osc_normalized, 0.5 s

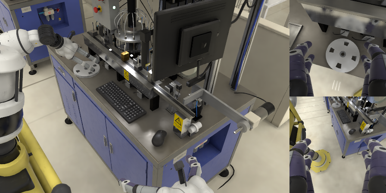R 425 -322 298, 21 77 -60, 96 -26 -1, 202, tips 29 -117 235, 29 116 235, -29 116 235, -29 -116 235. L 682 766 79, 60 15 -79, 25 -97 0, 202, tips 29 114 235, 29 -113 236, -29 -113 236, -29 113 236. Camera 105 -643 1048, 46 59 -66, 79 -61 1

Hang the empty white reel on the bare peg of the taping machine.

[0.000, 0.000, 0.000, 0.000, 0.000, 0.000, -1.00, 0.000, 0.000, 0.000, 0.000, 0.000, 0.000, 0.000, 0.000, 0.000, 0.000, 0.000, 0.000, 0.119, -0.110, -0.200, 0.003, -0.002, -0.010, -0.88, 0.000, -0.013, -0.011, 0.000, -0.003, -0.018, 0.000, -0.011, -0.018, 0.000, 0.010, -0.018]
